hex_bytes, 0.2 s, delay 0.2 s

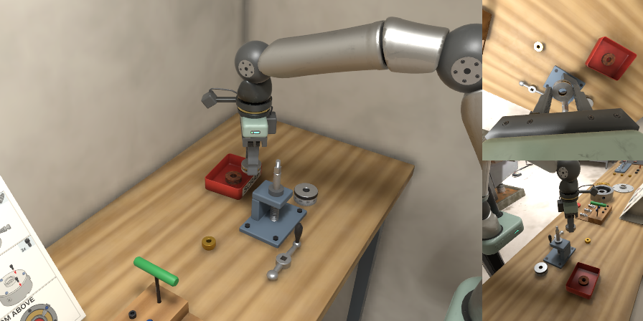R 33 579 851, 0 100 0, -5 0 100, 41. Camera 747, 1 56 83, 100 -2 0

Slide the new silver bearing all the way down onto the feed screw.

7297EF7E37FD7ED76BB7B
